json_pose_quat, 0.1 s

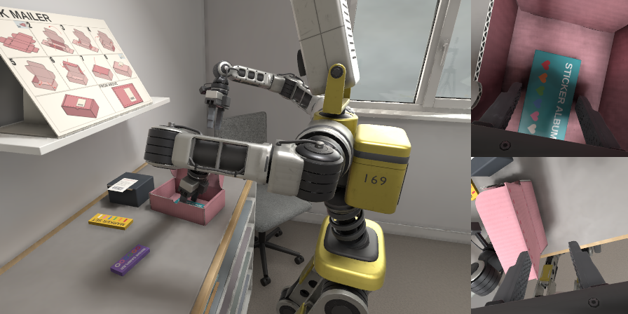R 475 -186 262, 1 34 -94, -3 -94 -34, 49. L 480 8 33, 34 -1 -94, -4 -100 0, 69. Base. Camera -8 721 543, 37 -85 -37, -92 -40 1
{"right": {"position": [0.475, -0.186, 0.262], "rotation": [0.173, -0.985, 0.014, -0.002], "gripper": 0.049}, "left": {"position": [0.480, 0.008, 0.033], "rotation": [0.002, 0.985, -0.018, 0.173], "gripper": 0.069}, "base": [0.000, 0.000, 0.000]}

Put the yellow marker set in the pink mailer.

{"left": {"position": [0.480, 0.008, 0.036], "rotation": [0.002, 0.985, -0.018, 0.174]}}
